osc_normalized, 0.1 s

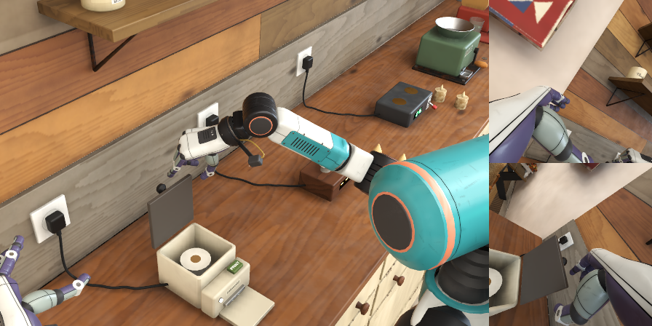R 651 -111 236, 37 0 -93, 60 76 23, 36, tips 15 10 122, 15 85 123, 6 36 87, -8 31 78, -18 32 70. L 550 301 363, 32 -94 -13, -91 -27 -31, 93, tips 15 10 122, 21 -103 119, 4 -105 123, -13 -106 119, -28 -102 98. Camera -6 581 964, 47 -65 -59, -79 -61 3

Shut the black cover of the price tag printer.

[0.017, 0.000, -0.042, 0.000, 0.000, 0.000, 0.22, 0.000, 0.000, 0.000, 0.000, 0.000, 0.000, 0.000, 0.000, 0.000, 0.000, 0.000, 0.000, 0.000, 0.000, 0.000, -0.001, 0.004, 0.000, 0.000, 0.000, 0.006, -1.00, 0.000, 0.000, 0.000, 0.000, 0.000, 0.000, 0.000, 0.000, 0.000, 0.000, 0.000, 0.000, 0.000, 0.000, 0.000]
